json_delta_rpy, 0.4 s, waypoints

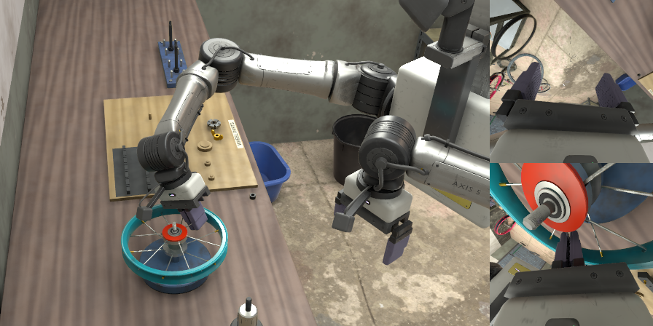R 562 -241 936, -22 40 -89, 30 -84 -45, 2. L 500 136 1140, 0 0 -100, 0 -100 0, 94. Base. Camera 1157 561 1830, -54 -60 -60, -77 64 5

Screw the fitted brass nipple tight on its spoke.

{"right": {"position": {"x": -0.2, "y": -0.2, "z": -0.2}, "rotation": {"roll": -2.1, "pitch": -0.7, "yaw": -0.4}, "grip": 0.18}, "left": {"position": {"x": -0.2, "y": 0.0, "z": 0.4}}, "base": {"forward": -0.3, "left": 0.1, "turn_left": 0.0}}
